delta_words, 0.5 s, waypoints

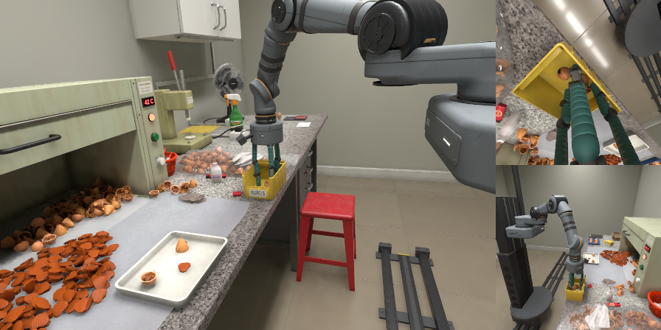R 42 376 917, 0 100 0, 94 0 -33, 55. Base. Camera 1163, -2 32 95, 100 7 0

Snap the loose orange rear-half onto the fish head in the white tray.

R left 8 up 81 near 11
